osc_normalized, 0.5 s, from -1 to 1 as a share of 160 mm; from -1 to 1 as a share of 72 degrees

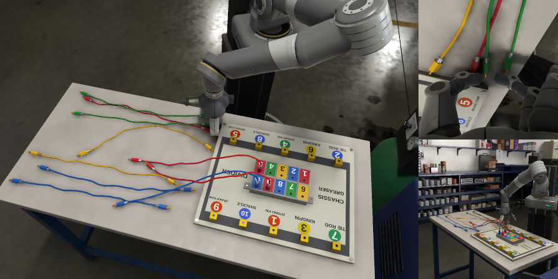R 237 -241 9, -5 1 -100, -98 19 5, 22, tips 0 -24 157, 30 125 157, 0 22 160, -30 124 157. Base. Camera 910 -408 919, -55 12 -83, 22 97 0

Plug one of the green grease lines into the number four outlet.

[-0.002, -0.146, -0.015, 0.000, 0.000, 0.000, 0.71, 0.000, 0.000, 0.000, 0.000, 0.000, 0.000, 0.000, 0.000, 0.000, 0.000, 0.000, 0.000, 0.000, 0.000, 0.000]
